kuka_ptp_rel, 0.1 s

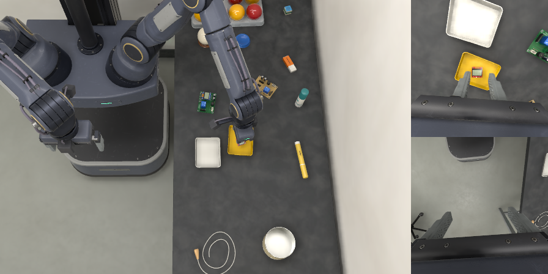R joints -39 39 8 59 -19 97 46, 443 57 1077, 0 0 -100, 0 100 0, 110. L joints 58 13 19 103 -24 55 74, 324 493 850, -1 0 -100, -98 -21 1, 35. Torso joints 417. Camera 833 345 2182, -35 3 -94, 1 100 3

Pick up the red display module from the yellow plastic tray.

L: PTP_REL {A1 -0.23, A2 1.24, A3 -0.52, A4 0.49, A5 -0.82, A6 -1.62, A7 0.71}
